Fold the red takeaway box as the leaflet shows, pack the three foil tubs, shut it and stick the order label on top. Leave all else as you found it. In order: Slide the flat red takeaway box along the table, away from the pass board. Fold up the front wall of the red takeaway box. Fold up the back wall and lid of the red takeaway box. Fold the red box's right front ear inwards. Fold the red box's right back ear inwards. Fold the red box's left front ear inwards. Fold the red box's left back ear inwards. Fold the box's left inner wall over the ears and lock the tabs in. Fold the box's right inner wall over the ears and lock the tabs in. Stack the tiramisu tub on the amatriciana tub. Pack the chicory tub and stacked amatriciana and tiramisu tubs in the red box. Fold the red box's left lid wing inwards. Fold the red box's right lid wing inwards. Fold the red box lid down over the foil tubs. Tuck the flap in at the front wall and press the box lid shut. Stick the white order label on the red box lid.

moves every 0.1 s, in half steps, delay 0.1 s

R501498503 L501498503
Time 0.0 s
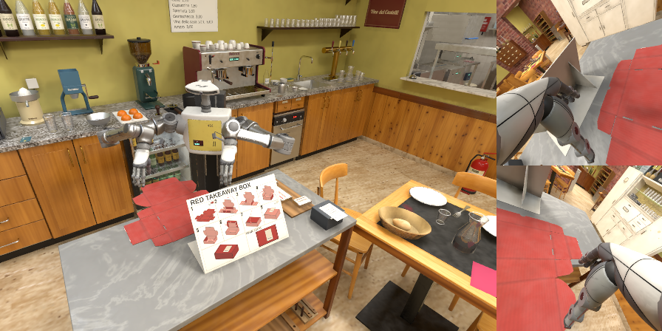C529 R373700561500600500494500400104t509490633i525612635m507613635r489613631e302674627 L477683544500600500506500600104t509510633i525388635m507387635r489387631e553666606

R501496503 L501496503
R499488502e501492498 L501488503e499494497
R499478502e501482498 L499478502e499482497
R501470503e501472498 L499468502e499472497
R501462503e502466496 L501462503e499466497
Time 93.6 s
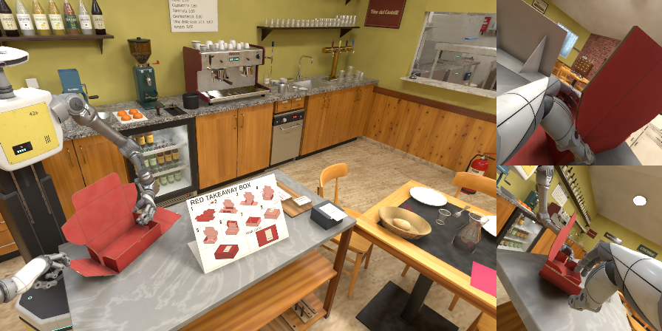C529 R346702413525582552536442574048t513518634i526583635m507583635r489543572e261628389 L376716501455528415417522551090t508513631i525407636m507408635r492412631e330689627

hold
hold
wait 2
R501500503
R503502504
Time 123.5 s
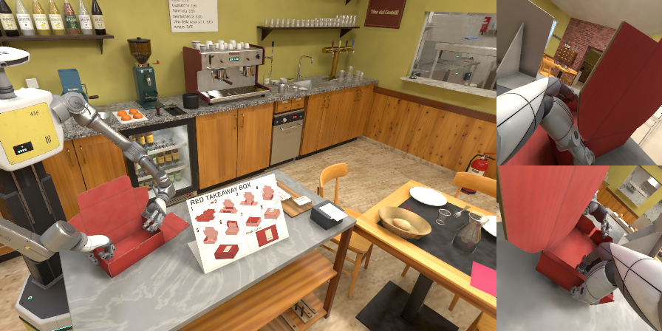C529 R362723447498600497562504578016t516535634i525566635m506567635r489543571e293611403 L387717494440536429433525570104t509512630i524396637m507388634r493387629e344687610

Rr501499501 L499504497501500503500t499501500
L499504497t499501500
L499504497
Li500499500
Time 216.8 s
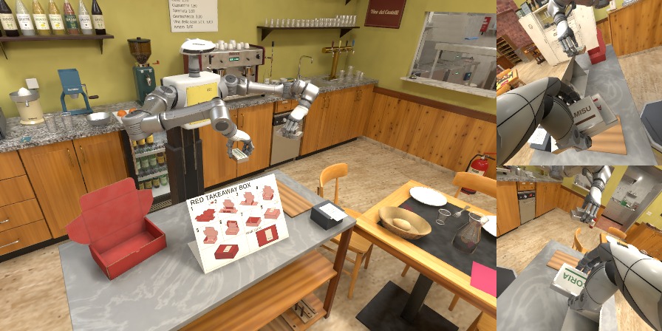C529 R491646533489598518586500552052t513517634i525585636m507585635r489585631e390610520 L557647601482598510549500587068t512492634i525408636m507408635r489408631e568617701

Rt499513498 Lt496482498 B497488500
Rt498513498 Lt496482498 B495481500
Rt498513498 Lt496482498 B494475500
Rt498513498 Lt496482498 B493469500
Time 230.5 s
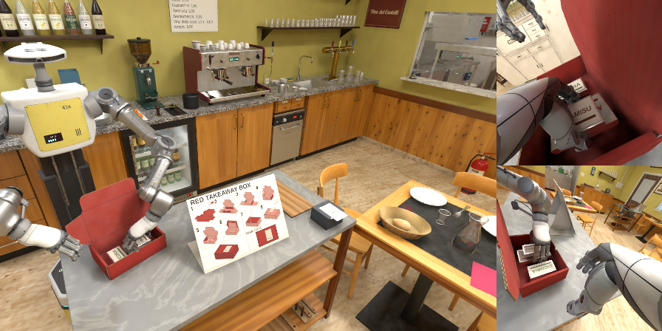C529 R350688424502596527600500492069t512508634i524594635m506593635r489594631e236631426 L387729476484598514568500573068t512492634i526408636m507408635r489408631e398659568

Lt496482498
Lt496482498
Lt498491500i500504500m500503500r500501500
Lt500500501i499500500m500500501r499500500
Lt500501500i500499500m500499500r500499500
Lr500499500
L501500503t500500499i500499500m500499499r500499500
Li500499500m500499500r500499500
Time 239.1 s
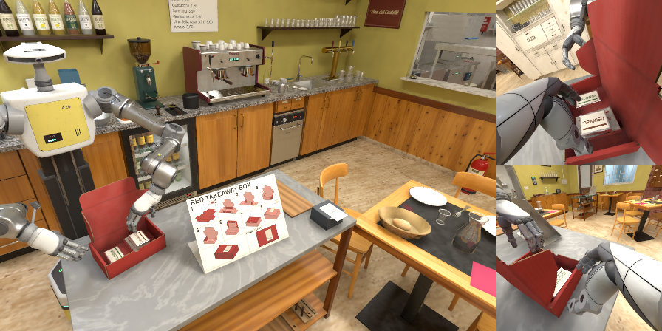C529 R347701442530580552585503447064t512511634i525591635m507591635r489591631e222646432 L396698480483598511554500584086t510500634i525399636m506398636r488398631e409646581

R527494491483474507500 L553468545501462503500
R527496496484472505500 L548478547500462504500
R528496498485472503500 L544486550500462504500e509488565
R528498503486472502500 L543490551500462504500
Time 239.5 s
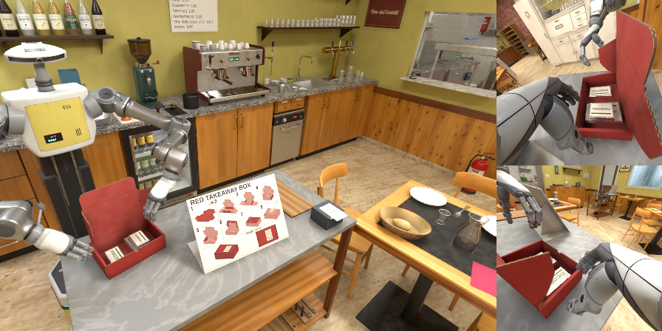C529 R353701439515587546593502464064t512511634i525591635m507591635r489591631e234637427 L408691488478597506528500596086t510500634i525399636m506398636r488398631e413642595

R529498506484472501500 L542490550500462504500
R528500507484472501500 L535494549500464504500
R528500507484472501500 L528496550499464506500
R526500511485472499500 L517498551498464508500
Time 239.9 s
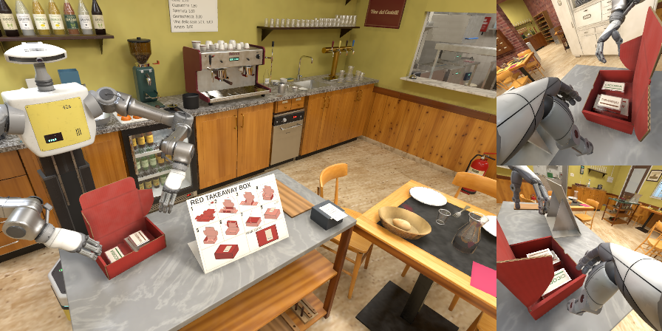C529 R359701439505592538599501485064t512511634i525591635m507591635r489591631e244634426 L418689498474597499500501600086t510500634i525399636m506398636r488398631e414640610

R526500511485472499500 L505498552498464508500
R526500511485472499500 L494502551497464510500
R526502511485472499500 L487506552496464512500
R526500511485472499500e552496508 L480508553495464511500
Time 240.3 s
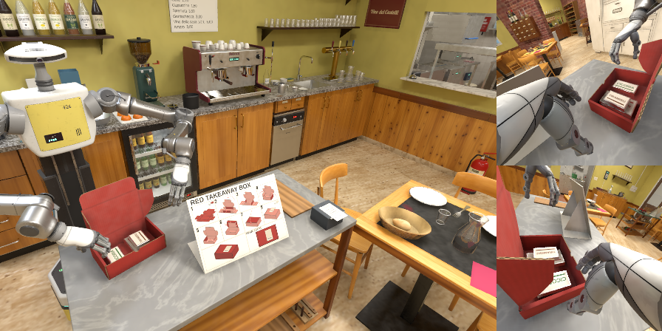C529 R364702441498596528600500506064t512511634i525591635m507591635r489591631e254633427 L420689509469595490473501596086t510500634i525399636m506398636r488398631e412640626

R524500510487472500500e554492509 L474508552494464512500
R526500511487472500500 L470510550493464514500
R526502511485472499500 L467512546493466514500
R525502508485472499500 L465516543490468515500
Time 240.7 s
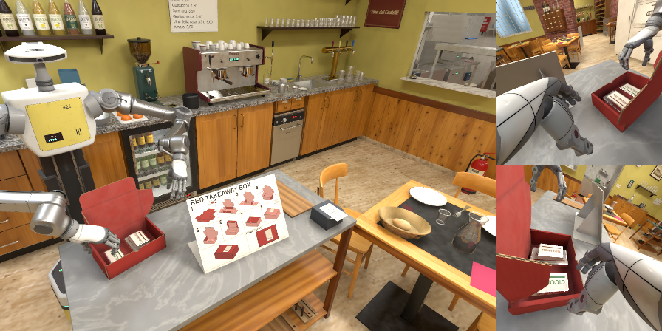C529 R370703442493598518596502527064t512511634i525591635m507591635r489591631e264632429 L415691519465591477448502585086t510500634i525399636m506398636r488398631e406644641

R522502509485472499500 L462518539488468514500
R524500510485472499500 L459522537486468515500
R524500510485472499500 L454526533483470516500
R524502510485472499500 L451528529480472517500
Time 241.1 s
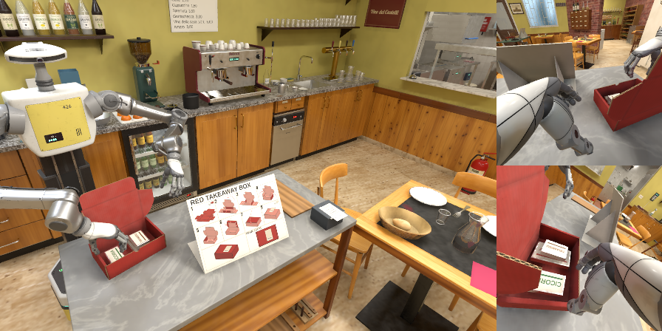C529 R376704444491600505588505546064t512511634i525591635m507591635r489591631e274632431 L408694527464584460428502570086t510500634i525399636m506398636r488398631e394654654

R524504510485472499500 L451530525478472516500
R514518507491480500500 L449530521478472516500
R503536504 L444530517478472516500
R498540499 L433524491483474511500
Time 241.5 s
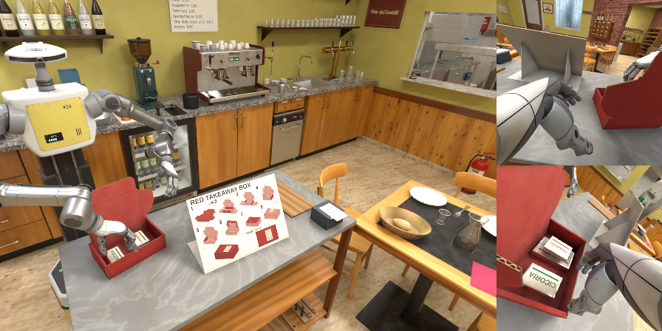C529 R381706445492599494578510562064t512511634i525591635m507591635r489591631e282633435 L398700533464572441415502553086t510500634i525398636m506398636r488398631e373672662

R496534498 L425516462490474506500
R496518498 L446506461495482504500
L476502481
hold
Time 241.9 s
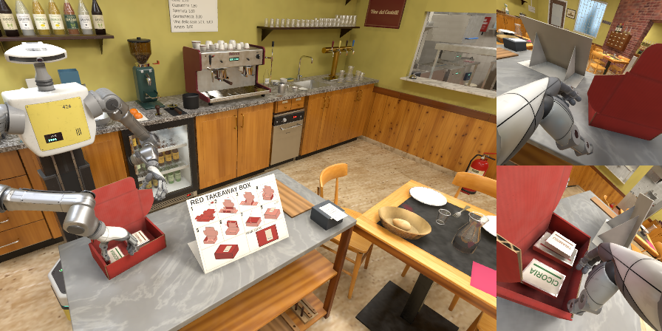C529 R381712445492600494578510562064t512511634i525591635m507591634r489591631e283637437 L386703528472564429407500537086t510500634i525398636m506398636r488398631e349692655

R497508501m499500502 L501500498
Lt500499500m500501500r500502500
R495510497 L494498481t501496500i500503500m500504500r500505500
R495512497 L492498458t501493500i500507500m500508500r500506500
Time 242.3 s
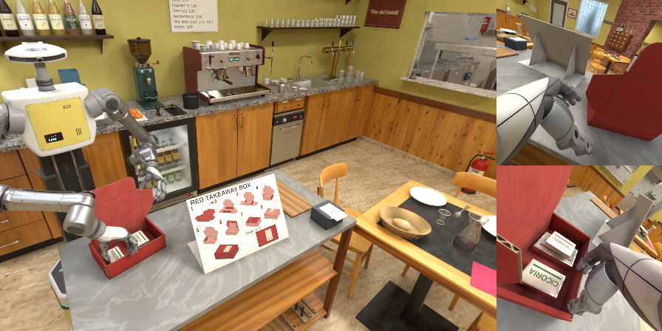C529 R382712446493600494578509562063t512511634i525591635m507589634r489591631e283637437 L385703527472564429407500537086t510500634i525399636m506398636r488398631e349693654

R495514497 L505498446t502490500i500509500m500505500r500506500e528518449
Rm499503503 L524498449t501495500i500504500m500505500r500506500e541508451
L531500453t501496500i500503500m500504500
L528498449500502500500t500497500m500502500
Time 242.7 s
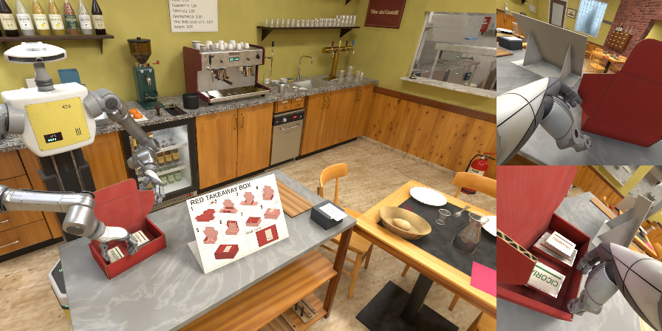C529 R382712445494600494578508562063t512511634i525591635m507590634r489591631e283637437 L387703518472564429407500537069t512491634i524408636m506405636r488406631e354696645

Rm499504503 L517498446500504500500t500491500i500504500m500503500
Rm499505503 L503498441500510500500t500499500i501498500m500501500
L484498443500518500500t500502500
Rm500506503 L470498449499526497500i502496500
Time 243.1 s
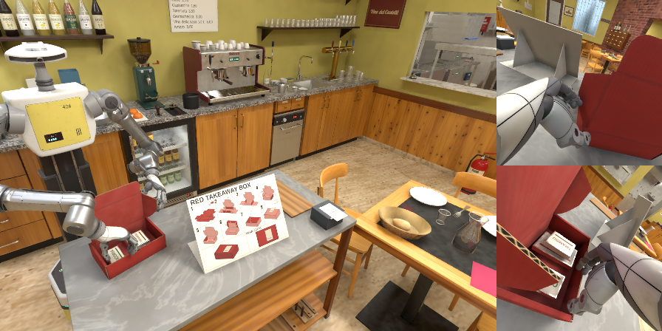C529 R382712445494600494578508562063t512511634i525591635m506589635r489591631e283637437 L391703507469564430408499540059t513485634i523412636m506409636r488408631e361697634

Rm500507502 L458498463498524499500
L449498476500518500500i502498500
L444498491500518500500
Rm500508503 L442500504500520500500
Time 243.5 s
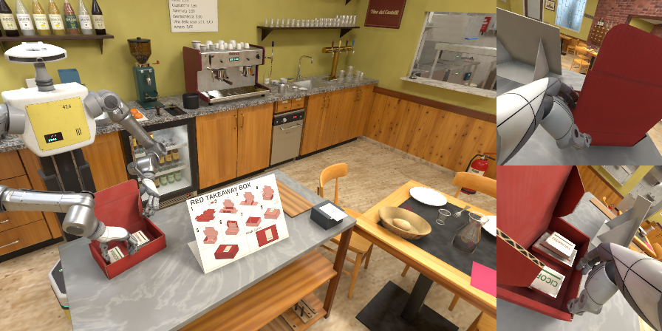C529 R382712445494600495578508562063t512511634i525591635m506589635r489591631e283637437 L382703499459564435416500554065t512489634i525407635m506409636r488408631e366695630

L446500517500516500500i501502500
L451500526500512500500i500503500e501490530
L465498520
Rm499508502 Li499502500m500503499r500503500
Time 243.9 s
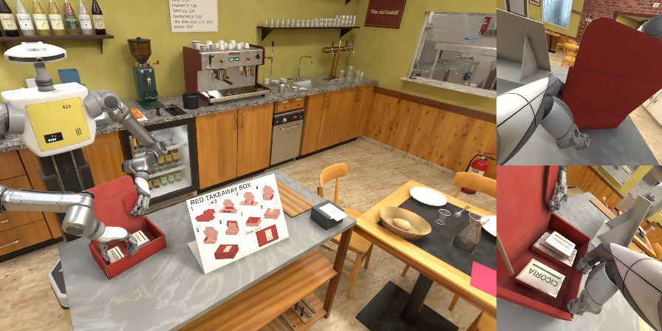C529 R382712445494600495578508562063t512511634i525591635m507590635r489591631e283637437 L371703502452564440422501563066t512489634i526408635m506406636r488405631e367694634

L495500502m500505499r500505500
Li499502500r501506500
Rm498508503 L497500501m501506499r501507501
Lm501507499r501508501
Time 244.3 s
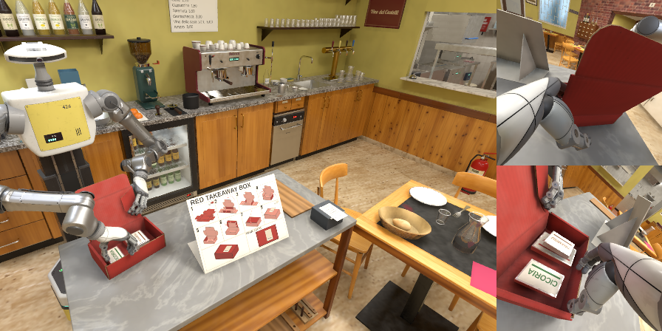C529 R382712445494600495578508562064t512511634i525591635m507591635r489591631e283637437 L369703503452564441423501564067t512489634i525408635m506406635r488404631e366693635

L500500500t500502500i499500500m501505499r500506500
L522500493502498501500t499505500i499495500m500501500r500502500
L553500484502494501500t499508500i500491500m500495500r500497500
L579500500t498510500i501489500m499489500r500492500
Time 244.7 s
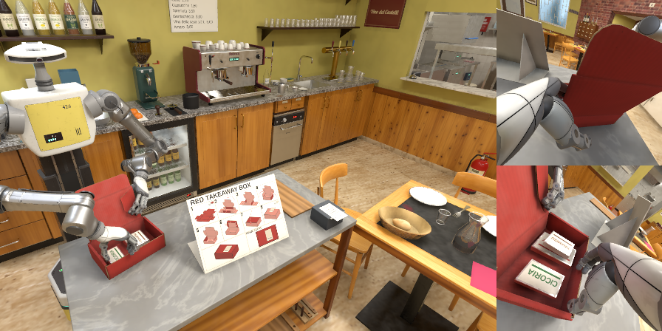C529 R381712445494600495578508562064t512511634i525591635m506591635r489591631e283637437 L371703503452564441423501564068t512491634i524407635m507408635r489407632e367693635

R496514498m499508502 L586500526t498511500i501491500m499486500r500487500
R496502498 L566500556t498511499i500493500m499487500r500488499
R495484497495502504500e505480496 L532498577500500500500t499509499i500494500m500490500r500490500
R495468497 L484496584r500493500
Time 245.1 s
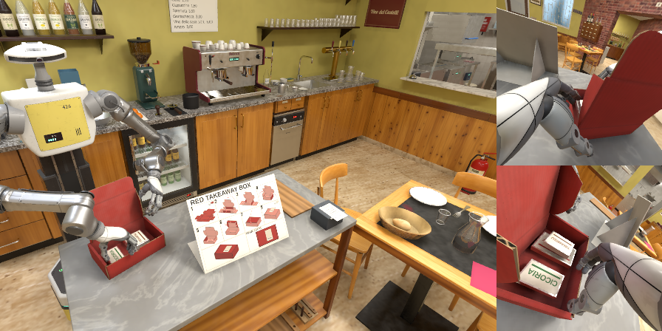C529 R381711445493600495578508562065t512511634i525591635m506592636r489591631e283637437 L387703507452564440422500562095t510505634i525394635m506393635r489394632e375685640

R495456497498500499500m500499500 L439496579499498497500i500496500
R494456495499500497500m501494498 L418492555498498486500r500498500
R493460487497502496500m501493498 L421484527500500473500
R497464480496504494500 L439478500499502466500i500499500
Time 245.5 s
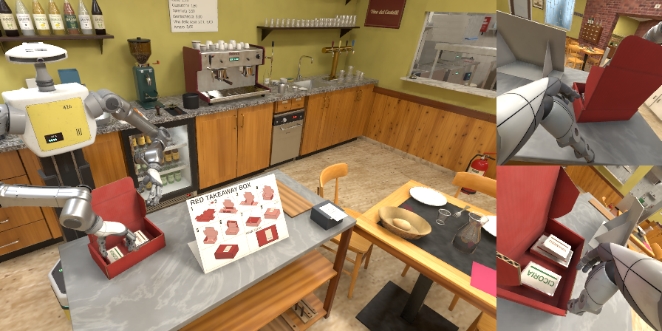C529 R381704444494600493578509562066t512511634i525591635m506596637r489591631e281632434 L379702523456566439421504561104t509510633i525388635m507387635r489387632e365684656

R499470475498506490500 L457478483499504462500e468532475
R499472470497506489500m500499500 L465480476499506462500
R498472472497506489500 L466480474499506462500
R498470474497506489500 L466478474499504462500
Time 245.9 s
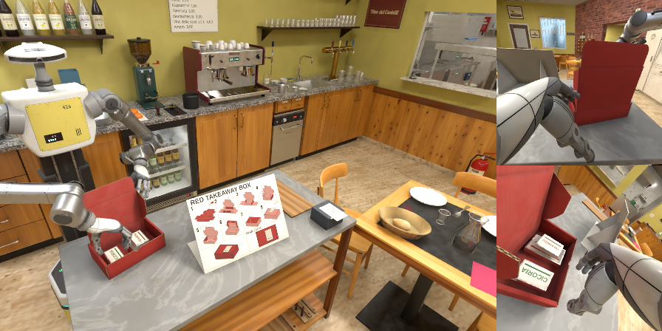C529 R381697439499600491581506559064t512511634i525591635m506592635r489591631e277629432 L369698521474576440426525563104t509510633i525388635m507387635r489387632e355691653

R499470475496506487500 L466478474499504462500
R500470473496506487500 L466480474499504462500
R502470474496504487500e486488493 L468482470497504462500
R502470474495504488500 L469484468497504462500
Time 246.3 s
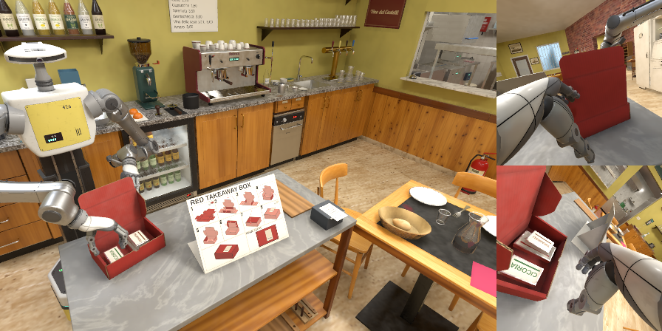C529 R382691433508599487584500555064t512511634i525591635m506591635r489591631e272627430 L363694516495580440439545565104t509510633i525388635m507387635r489387632e349698645

R505470478495504488500 L468488466497504462500
R508468488494502490500 L469492459494502463500e468526457
R511464497494500490500 L471496451490500461500e458526454
R514462503494498490500 L475500443488498462500e451524450
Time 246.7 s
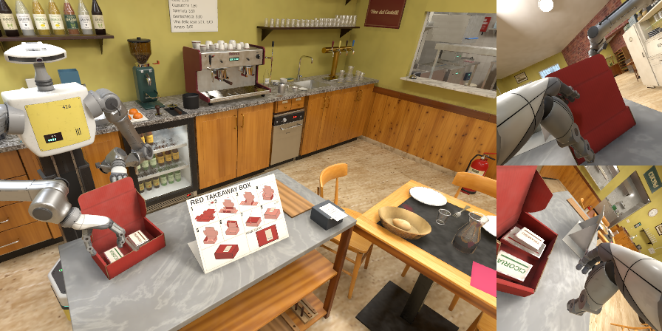C529 R383685428515597483585496553064t512511634i525591635m506591635r489591631e269625428 L358691508516576437455562564104t509510633i525388635m507387635r489387632e342703636

R513464505493498492500 L483502437486498466500
R514466507493496492500 L508506437485500477500
R517466511494494495500 L539510441488500487500
R520466517494494495500 L555522445489496495500e496510446
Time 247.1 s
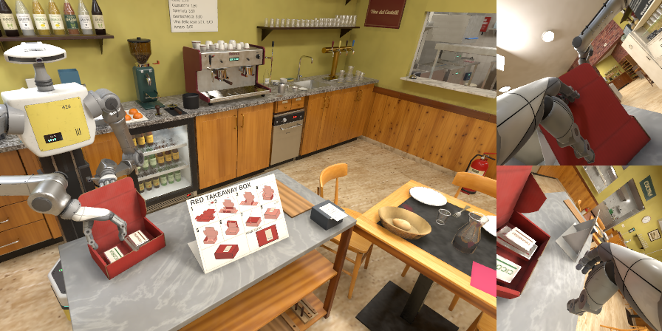C529 R387677428522595479583493555064t512511634i525591635m506591635r489591631e269622428 L356691494535564431471577557104t509510633i525388635m507387635r489387632e332707626

R520468522493494496500 L553538449490492497500e503506450
R518470523493494496500 L542556457494490499500e525500459
R517470524493492496500 L533566461498488499500e537498463
R501492543 L520562461508486506500r499502500e526500453
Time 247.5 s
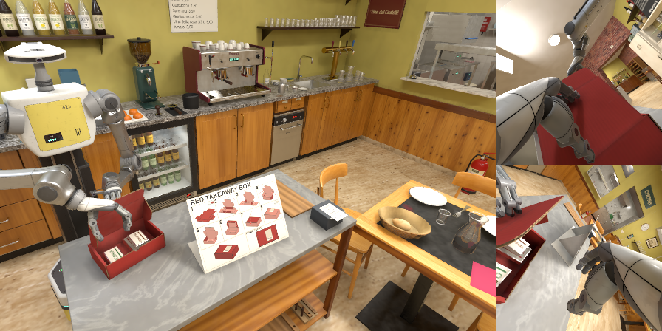C529 R391671431526593475581493559064t512511634i525591635m506591635r489591631e272619429 L366699483540558429471582550104t509510633i525388635m507387635r489385631e333708616

R478520565497494501500 L505548460520486514500e521498441
R464536576 L497528471519492512500m500503501e516498455
R463538578500496500500 L495512488511498505500m500504501e509498478
R474528556 Le504498493
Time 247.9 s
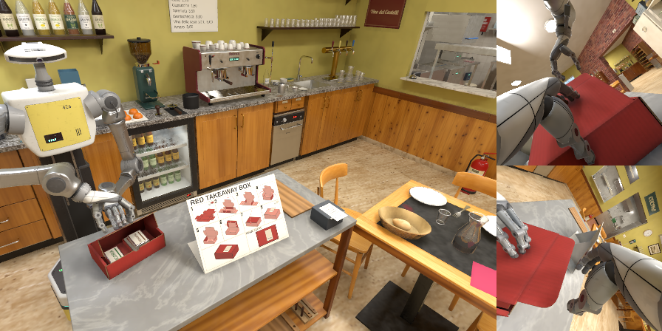C529 R389673443527593474578495562064t512511634i525591635m506591635r489591631e270621428 L369710475543566438462575554104t509511633i525388635m506385635r488387631e337708606

R492508525500498500500 Lm500505501
Lt500498501
Lm500505501
R499498502
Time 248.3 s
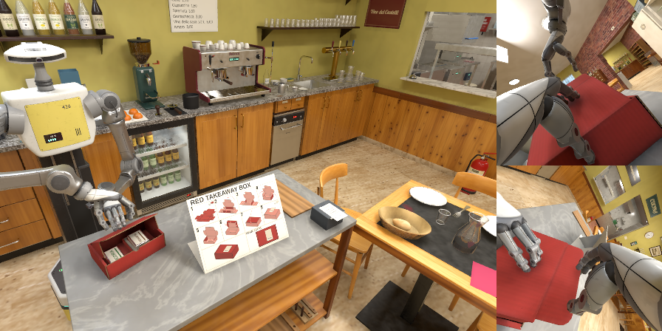C529 R386676450528593474577495563064t512511634i525591635m506591635r489591631e268624428 L368710475542567439462574555104t509511633i525388635m506385635r488387631e338708606

Lm500505501
R504508497 Lm500505501
R519534485 L499500502m500505501e513498496
R531558475500498500500 L499500502500498500500m500505501e518498496
R534568473
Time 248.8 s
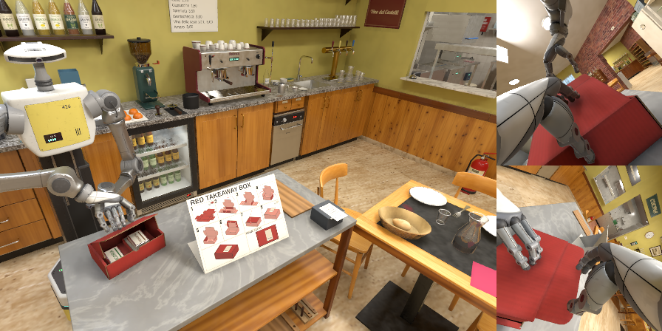C529 R387680448528593474577495563064t512511634i525591635m506591635r489591631e270626429 L368710475542567439462574555104t509510633i525388635m507387636r488387631e338708606

R529568474 Lm500500499
R524570479 Lm500497499
R520572483 Lm500496499
R516576486
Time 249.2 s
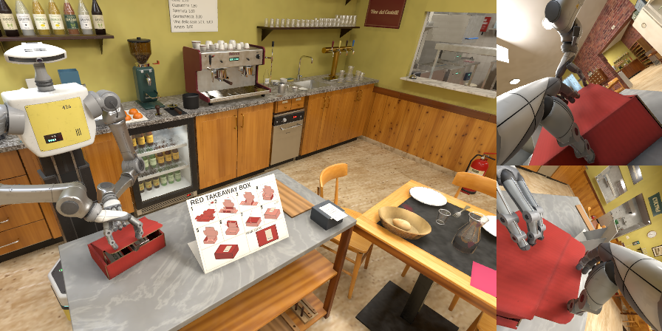C529 R394695442527593475577495564064t512511634i525591635m506591635r489591631e276633433 L368710475543567440461574555104t509510633i525388635m506390635r488387631e340708606

R512574490
R508566493
R503560499501500503500e523524521
R496552503504500506500
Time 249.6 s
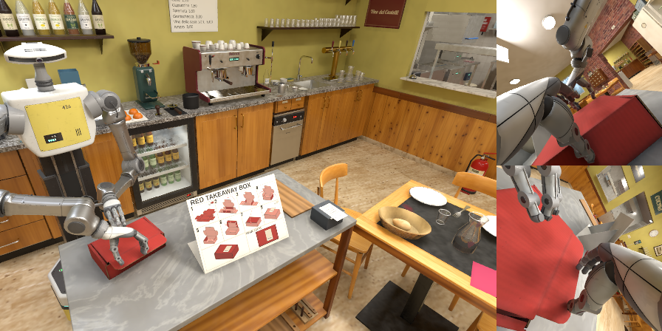C529 R397711440528593475577494564064t512511634i525591635m506591635r489591631e281641437 L368710475543567440461574555104t509510633i525388635m507388635r488387631e340708606

R491546509506500510500 Lt500499500
R481546515512502515500
R479536519513500518500 Lt500501500
R486520513510500512500i501499501
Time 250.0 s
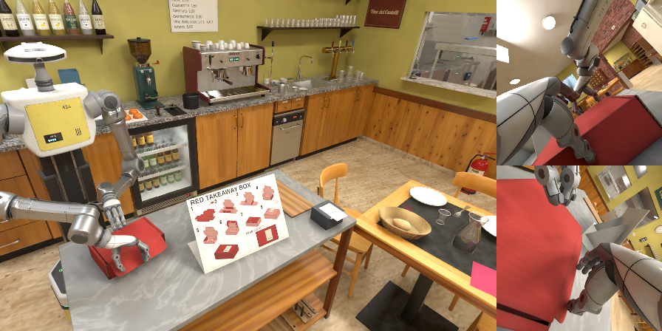C529 R395721441522596481577495564064t512511634i524592635m506591635r489591631e284645440 L368710475543567440461574555104t509510633i525388635m507387635r488387631e340708606

R498500504499500502500
R515478488488500487500i502498500 Lt500499500
R527454473481500479500
R527434469481500479500 Lt500499500
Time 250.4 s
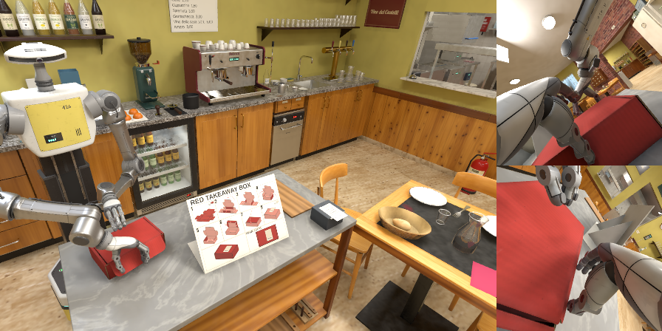C529 R396721441521596481577496564064t512511634i524591636m506591635r489591631e285645441 L368710475543567440461574555104t509511633i525388635m507387635r488387631e340708606

R518420473486500484500e491464482 Lt500498500
R504414488488500487500
R490412502489500490500
R483414516491500491500i499501500
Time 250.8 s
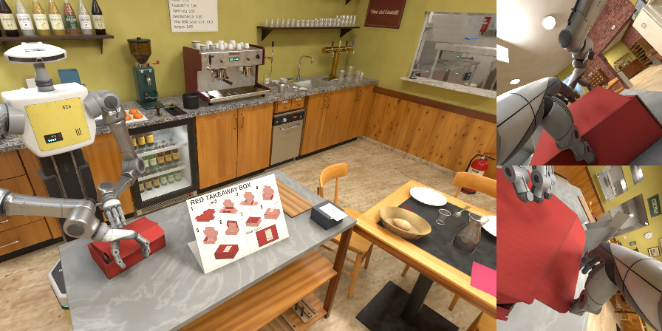C529 R400705434532590470576494564063t512511634i526590635m506591635r489591631e281638437 L368710475543567440461574555104t509511632i525388635m507387635r488387631e340708606

R482428518495500493500 Lt500497501
R490460511497500496500
Lt501496501
hold
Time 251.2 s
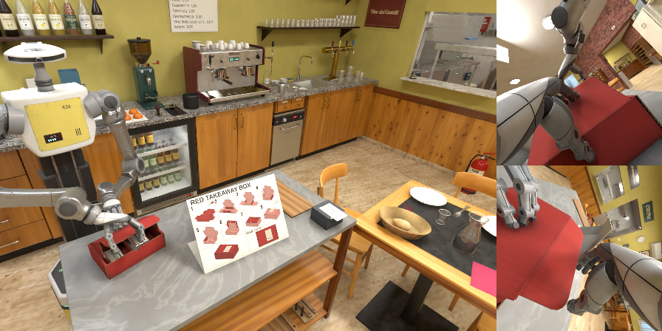C529 R397691437537587466576493564064t512511634i525591635m506591635r489591631e275634433 L368710475543567440461574555104t509509633i525388635m507387635r488387631e340708606

hold
R498498504
hold
R493508510503500504500 L499498502e511498497
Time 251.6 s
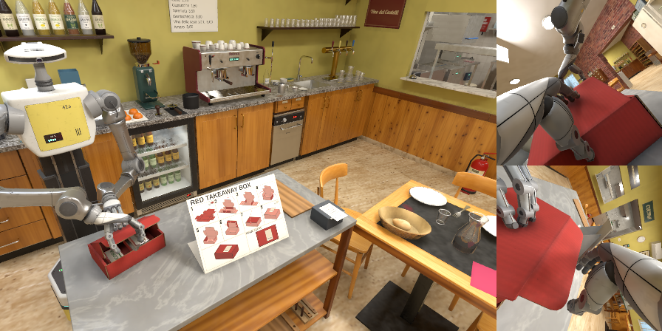C529 R398691437537587466576493564064t512511634i525591635m506591635r489591631e275634433 L368710475543567440461574555104t509509633i525388635m507387635r488387631e339708606

R487522516507500508500 Le520496497
R488536514512500513500
R493546510514500516500
R491550513518500518500
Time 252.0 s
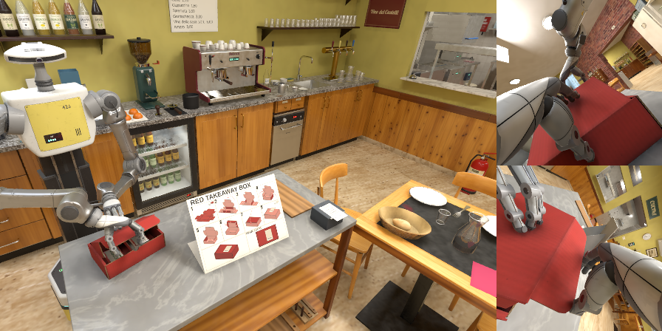C529 R396697438531591471577494564064t512510634i524591635m506591635r489591631e276634433 L368710475543567440461574555104t509509632i525388635m507387635r488387631e342707606

R486546515519500521500i501500500
R480540521519500523500
R476534526523502525500i502501500
R474528529525502526500t500501500 Lm499500501
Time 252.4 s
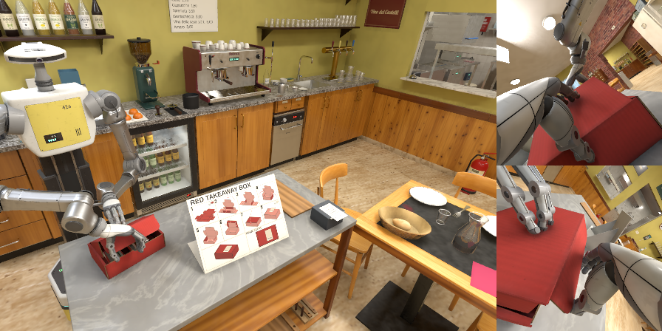C529 R393707441516598485577497564064t512510634i524591635m506591635r489591631e282635436 L368710475543567440462574555104t509510632i525388635m507387635r488387631e341707606

R474524529526500529500
R475518528526500529500
R476512526524500528500 L503502499503500504500
R483504520517500520500e529498517 L504502497506500505500e522496489
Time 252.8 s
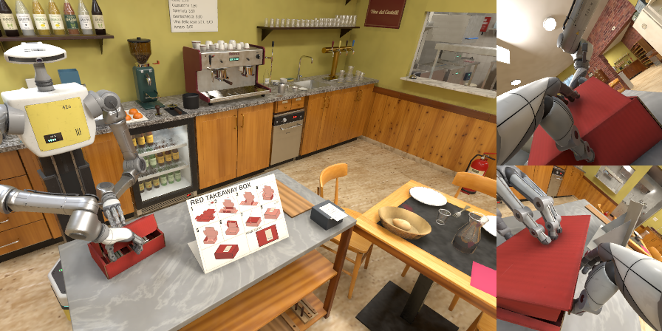C529 R386713447496600504578501563064t512511634i525591635m506591635r489591631e287638440 L368710475543567439462575555104t509509633i525388635m507387635r488387631e341707606

L507504495512500511500m499501501e530492481
R498498504 L508506493516500513500m500501501
R502496501 L506506492516500513500
R504496497 L506506492516500513500
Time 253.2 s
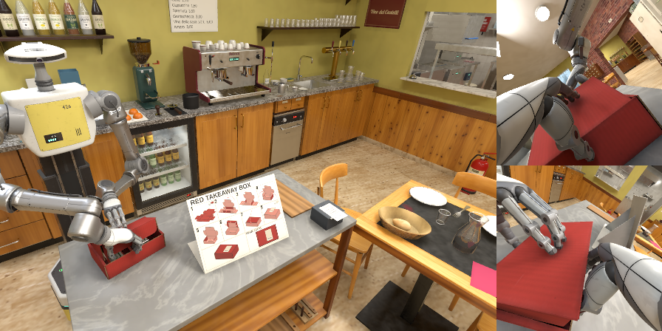C529 R385713448489599509578502563064t512511634i525592635m506591635r489591631e291637441 L369711474539574445457567560104t509508633i525388635m506387636r488387631e345706604

R508496493 L506508492519500512500
R511498492i502499500 L506508492519500512500
R513498491 L506508492520500514500e536486469
R508496493i501499500 L503506495515502510500e537486476
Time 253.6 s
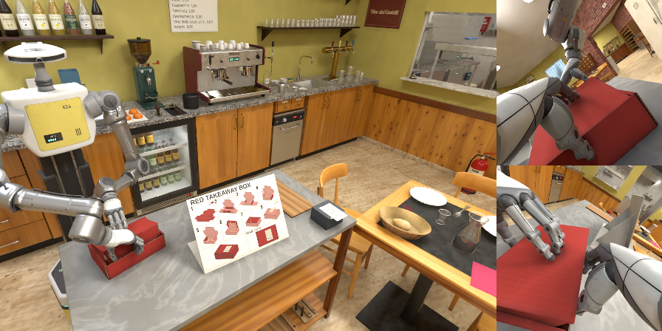C529 R387713447490599509578502563064t512511634i525592635m506591635r489591631e293637443 L370712473532583455452556568104t509507633i525388635m506386636r488387631e347705599

L501506498t500502500m501502500
Lt499504500
L498504499501500503500m501503501
Lm501504501
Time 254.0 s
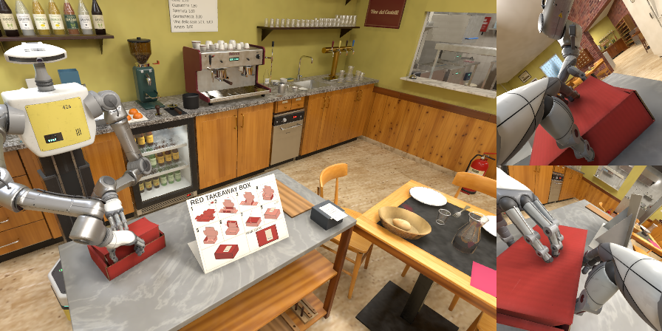C529 R388713446489599509578502563064t512511634i526591635m506591635r489591631e295637444 L370713473530586458451552570104t509509633i525388635m506386635r488387631e352704597

R500496500i500499500 Lm502504501
R502478479 L499504502
R505456451
R485440436t500499500 L499504497508500506500m501505501
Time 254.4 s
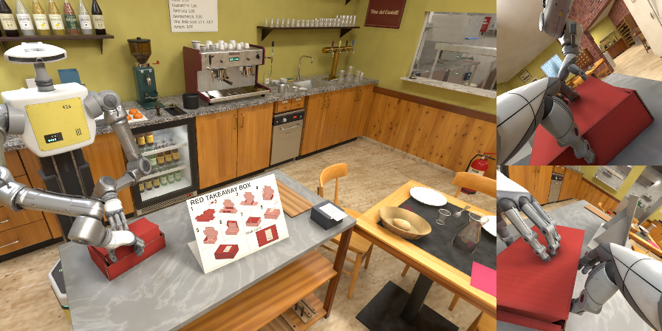C529 R389710442490599509578502563063t512511634i526591635m506591635r489591631e296637445 L370713473530586458450551570104t509510633i525388635m507386635r488387631e351704597

R458436441i499500500 L500506496515500510500
R442432441i499501500 L501506494517500511500
R440432442e456462462 L501506494516502513500m500503500
R459454461 L502508496518502514500e537482472
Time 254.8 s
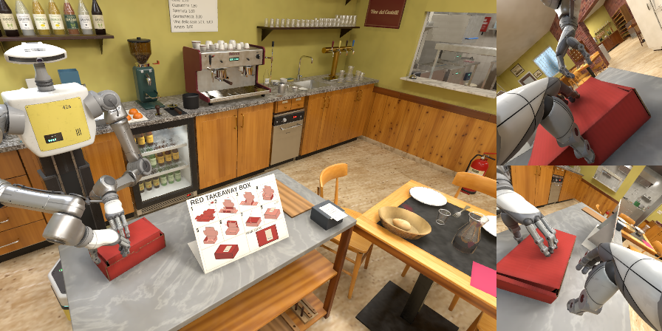C529 R380697429490599509578502563064t512511634i525591635m506591635r489592631e290630439 L370715472524591466447541574104t509510633i525388635m507389636r488387631e353703593

R484480487 L504508497519500512500m500501500e551474470
L508508497517500511500e542476470
L506506496516500513500m499500500e524482470
L503504499511500510500
